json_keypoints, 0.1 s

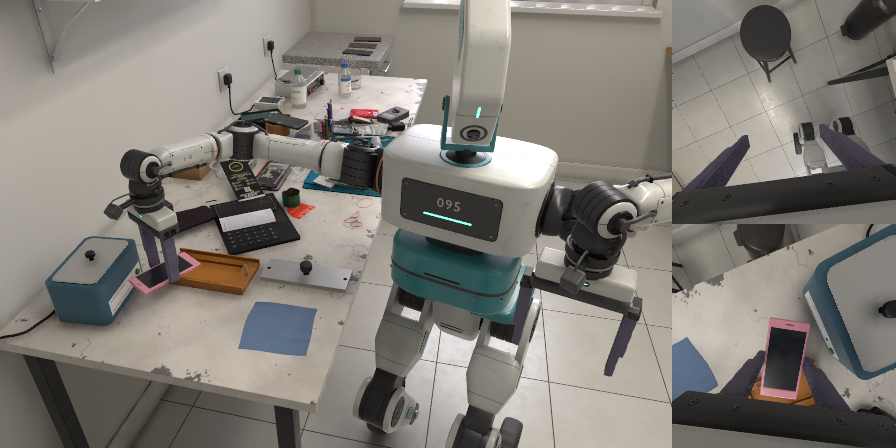R 388 -569 92, 0 0 -100, -24 -97 0, 71. L 350 267 210, 0 0 -100, 0 -100 0, 128. Base. Camera 1065 264 854, -73 -41 -54, -49 87 -1
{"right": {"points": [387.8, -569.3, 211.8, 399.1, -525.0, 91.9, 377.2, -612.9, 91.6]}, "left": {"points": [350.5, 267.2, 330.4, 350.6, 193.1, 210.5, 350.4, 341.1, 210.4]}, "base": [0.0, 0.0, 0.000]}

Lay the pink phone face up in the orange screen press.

{"right": {"points": [369.3, -566.3, 211.7, 384.9, -531.1, 91.7, 354.5, -601.2, 91.6]}, "left": {"points": [350.2, 267.3, 330.5, 350.4, 193.3, 210.5, 350.2, 341.3, 210.4]}, "base": [-0.2, 0.1, 0.000]}
